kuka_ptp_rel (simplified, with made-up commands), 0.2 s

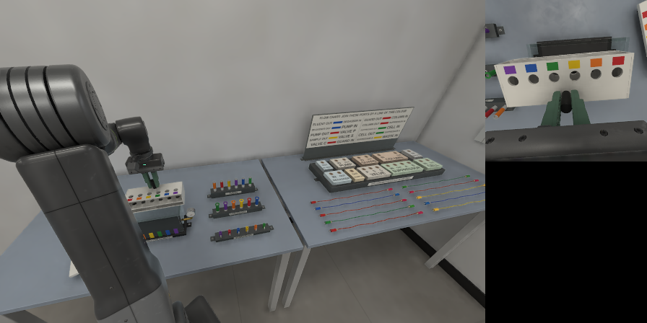R joints 12 27 82 0 71 17, 517 -162 228, 0 -1 -100, 48 88 0, 14. Torso joints 431. Base. Camera -103 -60 691, 62 -55 -56, -67 -74 0

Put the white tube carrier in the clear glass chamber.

PTP_REL {A1 -2.87, A2 -1.03, A3 2.97, A4 0.02, A5 -2.01, A6 3.50}
GRIP(0.0)
